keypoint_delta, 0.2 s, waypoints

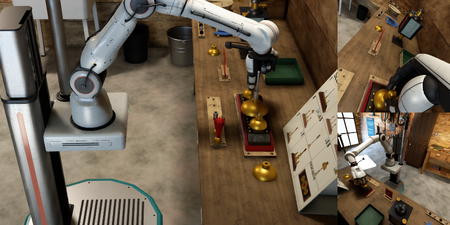R 311 917 1533, -1 100 0, 25 1 97, 15, tips 22 47 176, 34 85 178, 8 83 177, -14 57 86, -30 57 78. Base. Camera 1040, -1 57 82, 100 1 0

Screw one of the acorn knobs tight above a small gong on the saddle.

R498499501500500516507499481t502528490i497486495m500489495r500501497l500501498 B500500500
